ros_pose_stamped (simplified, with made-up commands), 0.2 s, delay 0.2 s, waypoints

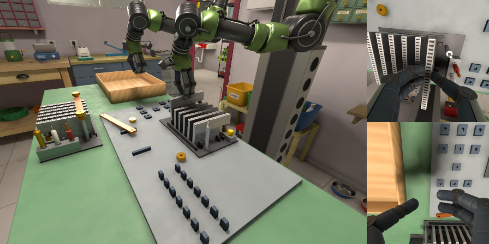R 556 -312 169, 0 0 -100, -12 99 0, 29, tips 0 -23 129, 12 22 130, -12 23 131. L 476 -21 141, -7 17 -98, 0 -98 -17, 6, tips 0 12 145, 12 -11 147, -12 -12 147. Base. Camera 804 479 348, -48 -74 -47, -85 53 2
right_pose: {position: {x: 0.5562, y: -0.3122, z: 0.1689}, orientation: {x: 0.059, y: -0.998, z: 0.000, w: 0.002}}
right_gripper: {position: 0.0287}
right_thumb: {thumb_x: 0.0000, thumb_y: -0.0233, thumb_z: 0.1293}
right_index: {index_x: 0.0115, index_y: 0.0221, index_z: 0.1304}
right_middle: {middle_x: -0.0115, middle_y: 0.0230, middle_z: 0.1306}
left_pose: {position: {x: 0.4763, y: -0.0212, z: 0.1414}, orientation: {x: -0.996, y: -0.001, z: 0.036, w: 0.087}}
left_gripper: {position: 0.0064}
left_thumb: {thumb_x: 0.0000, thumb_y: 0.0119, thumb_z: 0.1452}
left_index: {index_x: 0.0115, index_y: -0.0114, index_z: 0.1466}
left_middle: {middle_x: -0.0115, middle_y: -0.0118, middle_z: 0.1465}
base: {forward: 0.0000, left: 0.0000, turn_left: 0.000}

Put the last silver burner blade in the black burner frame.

right_pose: {position: {x: 0.5559, y: -0.3115, z: 0.1690}, orientation: {x: 0.059, y: -0.998, z: 0.001, w: 0.002}}
right_thumb: {thumb_x: 0.0000, thumb_y: -0.0234, thumb_z: 0.1294}
right_index: {index_x: 0.0115, index_y: 0.0224, index_z: 0.1306}
right_middle: {middle_x: -0.0115, middle_y: 0.0223, middle_z: 0.1308}
left_pose: {position: {x: 0.4764, y: -0.0210, z: 0.1294}, orientation: {x: -0.996, y: 0.000, z: 0.035, w: 0.086}}
left_gripper: {position: 0.0000}
left_thumb: {thumb_x: 0.0000, thumb_y: -0.0026, thumb_z: 0.1383}
left_index: {index_x: 0.0115, index_y: 0.0007, index_z: 0.1415}
left_middle: {middle_x: -0.0115, middle_y: -0.0006, middle_z: 0.1421}
base: {forward: 0.0000, left: 0.0002, turn_left: 0.001}
